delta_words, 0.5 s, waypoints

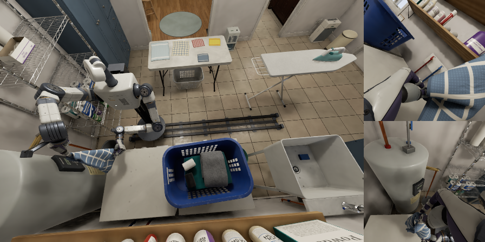R -625 629 94, 3 91 -42, -94 17 30, 0, tips 14 37 125, 17 52 126, 6 45 63, -10 43 56, -22 42 51. L -571 959 125, -45 -1 -89, -89 5 45, 0, tips 15 -41 126, 16 -55 127, 6 -45 63, -10 -43 56, -22 -42 51. Base. Camera 2010, -3 92 40, 100 4 0

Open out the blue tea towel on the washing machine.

R right 1 down 2 near 8 tipnear 2 ccw 19 tipleft 9t505532485i506470483m500500500r500500500l501499501 L right 47 up 26 near 7 tipaway 4 cw 3 tipright 11 open 1t504464484i507533484m500500500r500500500l500500500 B500500500
